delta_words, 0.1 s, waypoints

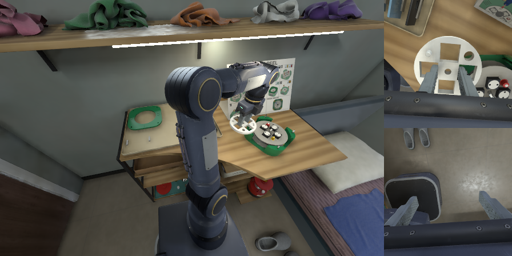R 420 467 -350, 0 100 0, 20 0 -98, 110. L 240 417 428, 0 100 0, 84 0 54, 35. Base. Head 78 47. Camera 1309, 0 73 68, 100 0 0

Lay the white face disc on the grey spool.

R right 0 L right 100 ccw 2 close 4 B500500499 E496500
